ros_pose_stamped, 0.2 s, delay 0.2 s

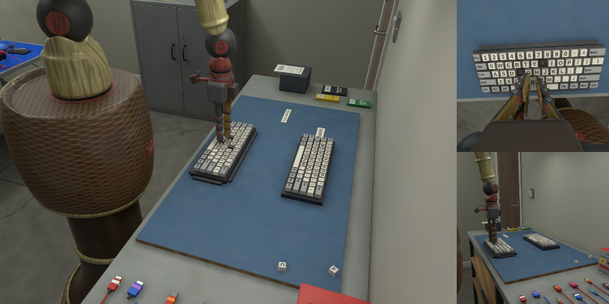R 409 67 70, 0 0 -100, -23 -97 0, 13. Base. Camera 531 -876 657, -9 82 -57, 99 11 0
pose: {position: {x: 0.4088, y: 0.0666, z: 0.0700}, orientation: {x: -0.993, y: 0.118, z: -0.001, w: 0.001}}
gripper: {position: 0.0135}
base: {forward: 0.0000, left: 0.0000, turn_left: 0.000}

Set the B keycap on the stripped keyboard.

pose: {position: {x: 0.4090, y: 0.0662, z: 0.0615}, orientation: {x: -0.993, y: 0.118, z: 0.001, w: 0.000}}
gripper: {position: 0.0285}
